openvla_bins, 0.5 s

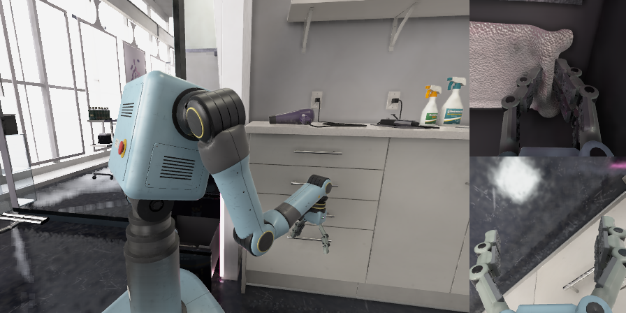R 281 329 791, -9 98 15, -60 -18 78, 104. L -345 621 1145, -2 98 21, -16 20 -97, 15. Camera 968, 2 -98 -20

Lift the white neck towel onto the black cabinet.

128 128 128 128 128 128 255 128 128 128 128 128 128 13
